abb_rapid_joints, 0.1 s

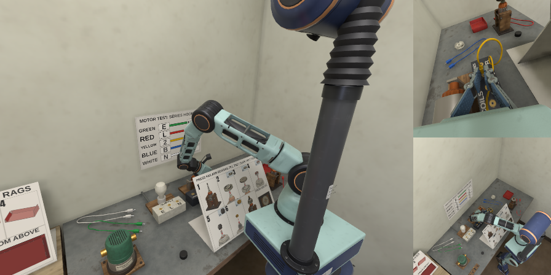R joints -41 62 -22 91 -38 57 138, 539 -1 89, 10 -81 -58, -99 -13 0, 11. Torso joints 406. Base. Camera -271 501 671, 84 -43 -34, -45 -89 2
MoveAbsJ [-40.9,61.7,-21.9,91.0,-38.2,57.4,138.3], vmax, fine, tool0;
g_MoveTo 10.9;
Set_torso [405.7];
Set_base [0.0,0.0,0.0];

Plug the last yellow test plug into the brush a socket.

MoveAbsJ [-40.7,62.0,-21.9,90.9,-38.1,57.2,138.3], vmax, fine, tool0;
g_MoveTo 0.0;
Set_base [-0.1,-0.2,0.0];
